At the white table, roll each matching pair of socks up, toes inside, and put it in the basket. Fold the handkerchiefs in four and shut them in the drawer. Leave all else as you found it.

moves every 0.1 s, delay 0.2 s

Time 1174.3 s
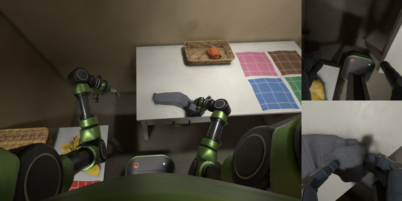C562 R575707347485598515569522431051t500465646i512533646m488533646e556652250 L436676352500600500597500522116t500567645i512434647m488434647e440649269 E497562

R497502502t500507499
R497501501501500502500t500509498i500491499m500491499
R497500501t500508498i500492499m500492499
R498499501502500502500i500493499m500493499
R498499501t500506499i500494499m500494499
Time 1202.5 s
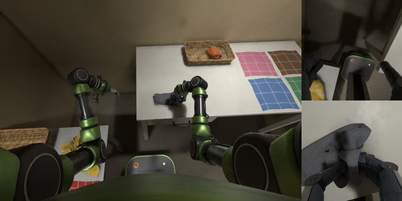C562 R549705365497600501595504470010t500487642i512514645m488514645e559650273 L436676351500600500597500522116t500567645i512434647m488434647e440649268 E497562

R495496500495500485500t500504499i500496499m500496499
R496497500495500484500i500496499m500495499
R496497501495500484500t500504499
R496498501495500484500t500504499i500495499
R496498500495500484500t500505499m500495499
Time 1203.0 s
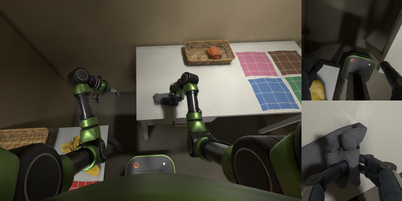C562 R548704366519598494594480471007t500488643i512513645m488513645e556649277 L436676351500600500597500522116t500567645i512434647m488434647e440649268 E497562

R497497500496500485500
R498498499497500489500i500495498
Rt500506498i500494498m500494498
hold
hold
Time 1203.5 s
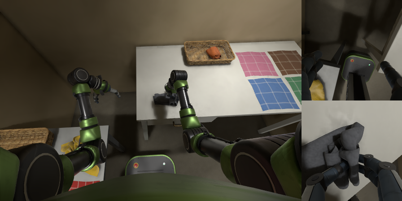C562 R547703366540591488587459473006t500489643i512513646m488513646e553647282 L436676351500600500597500522116t500567645i512434647m488434647e440649268 E497562

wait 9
R500498499
R500496499500499499500
R499493499500498498500
R498489500499498497500
R498486500499498496500
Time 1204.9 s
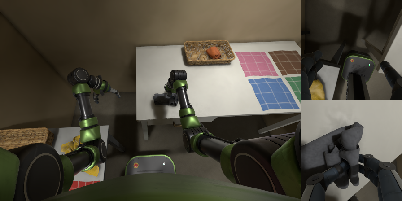C562 R547703366540591488587458473006t500489643i512513646m488513646e552647282 L436676351500600500597500522116t500567645i512434647m488434647e440649268 E497562

R497485500499497495500
R496485499498496494500
R494487500498495492500
R491488501498494490500
R488490501498492489500
